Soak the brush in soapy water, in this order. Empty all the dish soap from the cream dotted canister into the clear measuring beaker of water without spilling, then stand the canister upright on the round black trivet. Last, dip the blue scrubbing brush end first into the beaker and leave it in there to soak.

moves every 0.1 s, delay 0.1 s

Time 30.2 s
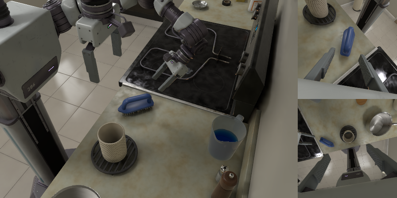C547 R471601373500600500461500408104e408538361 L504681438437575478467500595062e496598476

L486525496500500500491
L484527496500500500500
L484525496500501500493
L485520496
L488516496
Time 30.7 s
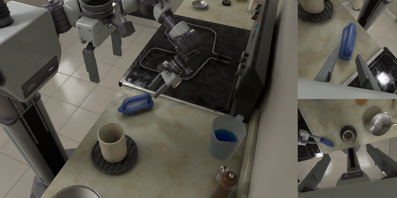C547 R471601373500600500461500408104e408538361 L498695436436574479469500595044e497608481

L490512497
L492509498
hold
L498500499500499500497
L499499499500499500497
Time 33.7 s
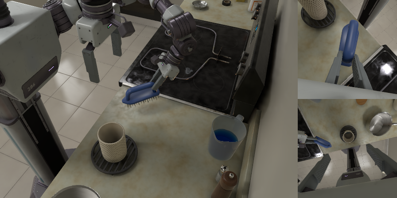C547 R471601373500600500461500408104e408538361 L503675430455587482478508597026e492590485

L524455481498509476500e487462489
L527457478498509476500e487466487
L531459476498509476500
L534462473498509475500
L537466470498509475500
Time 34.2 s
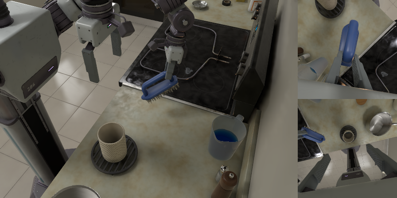C547 R471601373500600500461500408104e408538361 L519652419495599485500515599026e485572478

L539470467498508475500
L541474465498508475500
L542478463498509474500
L544483462498509474500e499499474
L544489461498509475500e502505474
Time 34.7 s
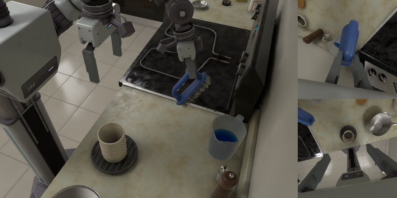C547 R471601372500600500461500408104e408538361 L541638401537591480523512597026e482567466

L543494461498508476500e506511474
L539500465498507478500
L533504470498507482500
L523505479499505487500e512523487
L514503487499503492500
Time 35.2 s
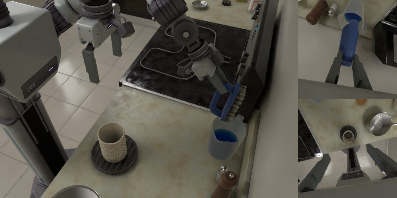C547 R471602372500600500461500408104e408538361 L563637383565571471539502592026e486574456

L505502495499501496500
hold
hold
hold
hold
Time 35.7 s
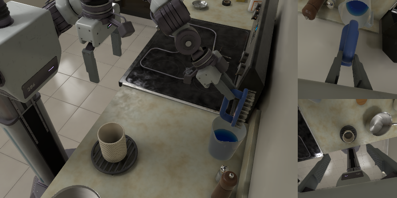C547 R471601373500600500461500408104e408538361 L565638381568567470541500591026e487576456

hold
L499499500
L499499500
hold
hold
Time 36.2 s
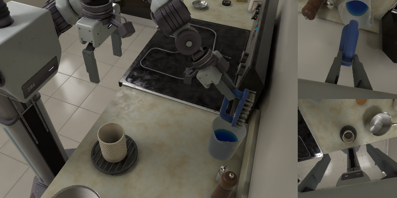C547 R471601372500600500461500408104e408538361 L566638381568567470540501591026e487576455

hold
hold
L498505500
L498512500
L499520500
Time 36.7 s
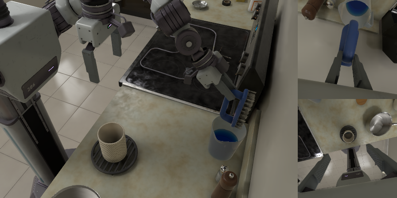C547 R471601372500600500461500408104e408538361 L565640381568567470540500591026e488578455

L499526500500500499500
L498532501
L498534501
L498533500
L498532500
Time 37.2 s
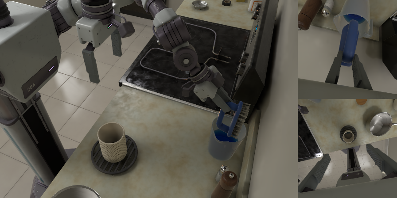C547 R471601372500600500461500408104e408538361 L566656381568567470540500591026e492587455

L498525500
L498519500
L498515500e505517497
L498515500e505518498
L498514500
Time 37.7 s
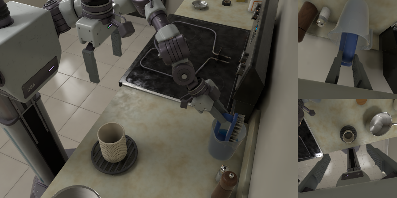C547 R471601372500600500461500408104e408538361 L566669381568567470540500591026e495595455

L498514500
L499512500
L499510500
L498508500
L498507500
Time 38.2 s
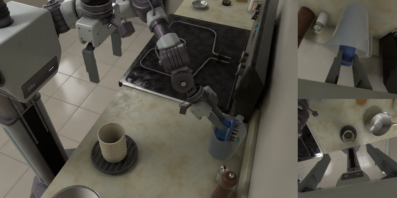C547 R471601372500600500461500408104e408538361 L566676381568566470540500591026e496600455

L498506500
L498505500
hold
hold
hold
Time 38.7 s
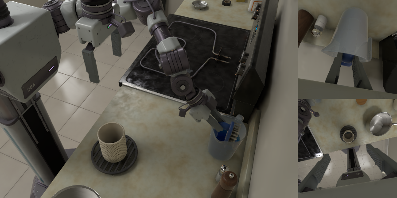C547 R471601372500600500461500408104e408538361 L566679381568566470540500591026e496601454

hold
hold
L499498500
hold
L498498500
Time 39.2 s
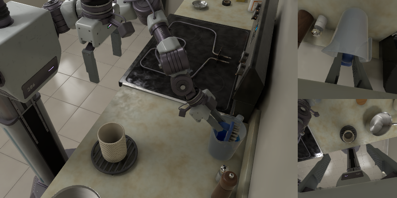C547 R471601372500600500461500408104e408538361 L566679381568566470541500591026e496601454

hold
hold
L499499500501499500510
L499499500501499500507
L498499499500500500500
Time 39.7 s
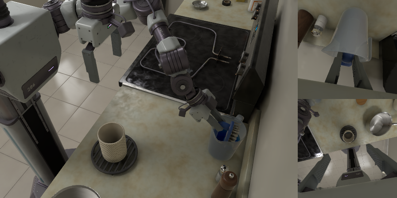C547 R471601373500600500461500408104e408538361 L566678381568567471540499592031e496601454

hold
hold
hold
hold
hold
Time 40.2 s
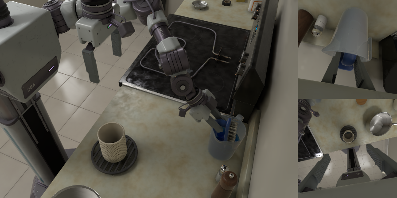C547 R471601372500600500461500408104e408538361 L566678381568567470540500592033e496601454

hold
hold
hold
hold
L499498500500500500503
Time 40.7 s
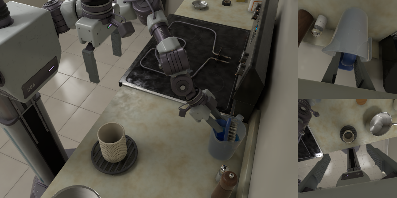C547 R471601372500600500461500408104e408538361 L566679381568567470540500592033e496601454

L498497501
L496494501500500500504
L494492502
L494491502500500500503
L493489503
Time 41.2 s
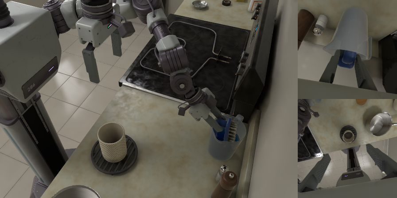C547 R471601372500600500461500408104e408538361 L564676381568567470540500592039e496599455

L491485504500500500503
L487481505
L484478506500500500506
L479472509
L473465512500500500518e492473513
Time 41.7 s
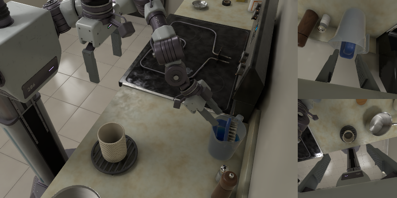C547 R471601372500600500461500408104e408538361 L558667384568567470540500592050e494591461

L471464512
L472466512501500500518
L478474509
L486483505
L493492502
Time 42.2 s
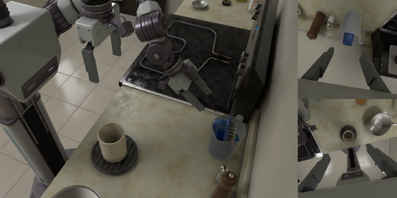C547 R471601373500600500461500408104e408539361 L545651390568566470540499591072e489579467

hold
hold
hold
hold
hold
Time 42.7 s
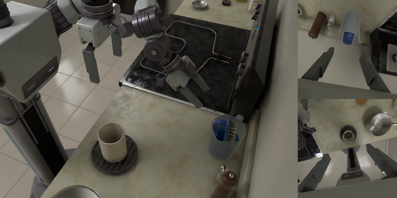C547 R471602372500600500461500408104e408539361 L545650390568567470540499592072e489578467

hold
hold
hold
hold
hold
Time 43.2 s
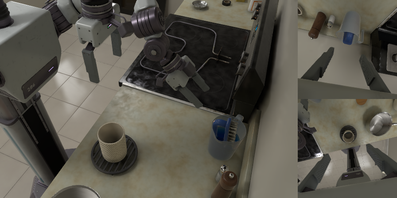C547 R471601372500600500461500408104e408539361 L545650390568567470540499592072e489578467

hold
hold
hold
hold
hold
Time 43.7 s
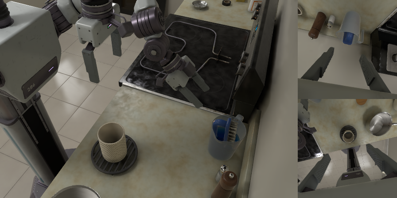C547 R471601372500600500461500408104e408539361 L545650390568567470540499592072e489578467

hold
hold
hold
hold
hold
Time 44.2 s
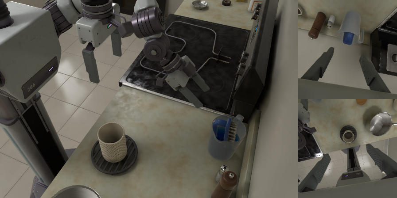C547 R471601372500600500461500408104e408539361 L545650390568567470540499592072e489578467

hold
hold
hold
hold
hold
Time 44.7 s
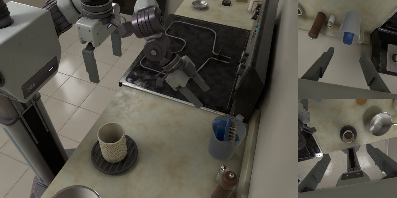C547 R471601372500600500461500408104e408539361 L545650390568567470540499592072e489578467

hold
hold
hold
hold
hold
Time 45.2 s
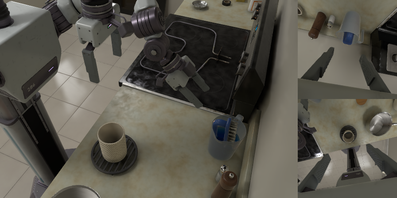C547 R471601372500600500461500408104e408539361 L545650390568567470540499592072e489578467

hold
hold
hold
hold
hold
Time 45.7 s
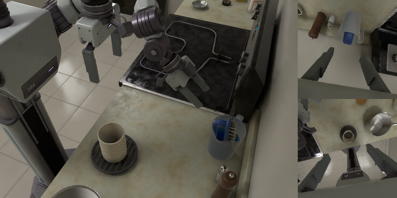C547 R471601372500600500461500408104e408539361 L545650390568567470540499592072e489578467

hold
hold
hold
hold
hold
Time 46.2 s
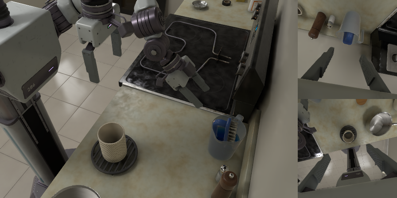C547 R471601372500600500461500408104e408539361 L545650390568567470540499592072e489578467

hold
hold
hold
hold
hold
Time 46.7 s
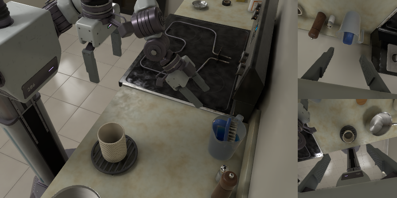C547 R471601372500600500461500408104e408539361 L545650390568567470540499592072e489578467

done
